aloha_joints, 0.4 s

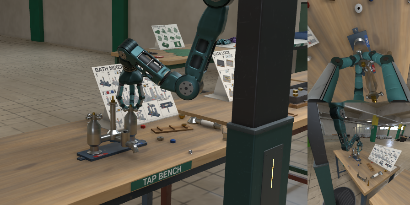R joints -27 10 115 -39 -109 -124, 408 101 1015, -4 1 -100, -68 73 4, 14, tips 0 -5 151, 16 9 151, -19 11 151. Torso joints 825. Base. Camera -918 1283 1465, 69 -68 -24, -70 -72 1
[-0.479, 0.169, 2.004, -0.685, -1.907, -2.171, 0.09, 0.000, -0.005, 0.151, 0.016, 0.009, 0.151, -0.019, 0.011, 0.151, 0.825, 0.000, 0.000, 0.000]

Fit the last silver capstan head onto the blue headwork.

[-0.480, 0.169, 2.003, -0.686, -1.907, -2.171, 0.14, 0.000, -0.009, 0.151, 0.020, 0.011, 0.152, -0.022, 0.013, 0.152, 0.825, 0.000, 0.000, 0.000]
